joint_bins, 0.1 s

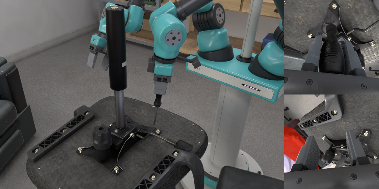R joints -2 34 109 -69 21 -18, 713 -260 973, 48 -1 -88, -86 21 -47, 49. L joints -23 48 82 -15 55 -20, 691 23 982, 2 -12 -99, 79 61 -6, 34. Camera 1319 519 1450, -63 -57 -53, -67 74 0

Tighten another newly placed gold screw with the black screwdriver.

128 128 128 128 128 128 132 132 125 131 142 118 143 1
